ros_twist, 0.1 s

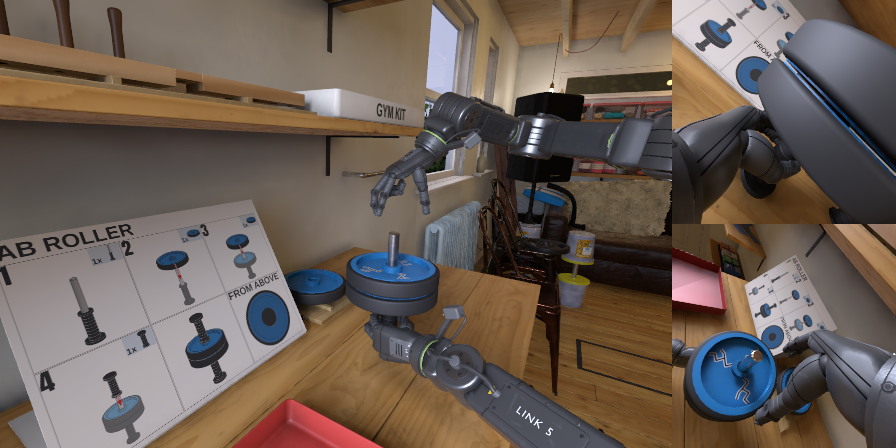R 485 -243 1086, 0 -1 -100, 94 35 0, 81, tips 13 -8 104, 19 87 105, 5 87 105, -9 34 55, -18 33 50. L 497 -202 882, 11 -99 -9, -99 -12 7, 25, tips 13 -20 104, 20 -56 105, 4 -58 105, -9 -36 47, -18 -35 43. Base. Camera 487 410 1208, 18 -96 -23, -98 -19 2

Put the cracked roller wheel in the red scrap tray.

right_twist: {linear: {x: 0.025, y: 0.089, z: -0.139}, angular: {x: 0.00, y: 0.00, z: 0.00}}
right_gripper: {position: 0.080}
right_thumb: {thumb_x: 0.000, thumb_y: 0.000, thumb_z: 0.000}
right_index: {index_x: 0.000, index_y: 0.000, index_z: 0.000}
right_middle: {middle_x: 0.000, middle_y: 0.000, middle_z: 0.000}
right_ring: {ring_x: 0.000, ring_y: 0.000, ring_z: 0.000}
right_little: {little_x: 0.000, little_y: 0.000, little_z: 0.000}
left_twist: {linear: {x: 0.000, y: 0.000, z: 0.000}, angular: {x: 0.00, y: 0.00, z: 0.00}}
left_gripper: {position: 0.010}
left_thumb: {thumb_x: 0.000, thumb_y: 0.000, thumb_z: 0.000}
left_index: {index_x: 0.000, index_y: 0.000, index_z: 0.000}
left_middle: {middle_x: 0.000, middle_y: 0.000, middle_z: 0.000}
left_ring: {ring_x: 0.000, ring_y: 0.000, ring_z: 0.000}
left_little: {little_x: 0.000, little_y: 0.000, little_z: 0.000}
cmd_vel: {linear: {x: 0.000, y: 0.000}, angular: {z: 0.00}}
